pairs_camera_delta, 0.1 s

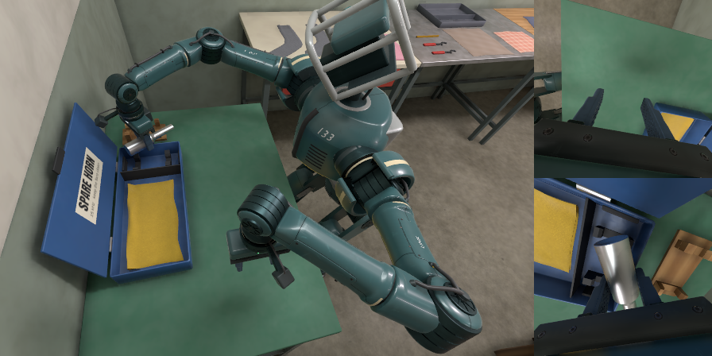R -391 -115 901, -6 56 82, -73 -59 35, 39. L -23 174 585, -8 61 79, -97 14 -21, 60. Base. Camera 1573, 9 -60 -80

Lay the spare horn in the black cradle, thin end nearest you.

R: position x=+3 y=+13 z=-7 rotation rx=-2.1 ry=+11.1 rz=+14.4 grip=-10 | L: position x=+0 y=+0 z=+1 | base forward=+0 left=+0 turn_left=+0.0
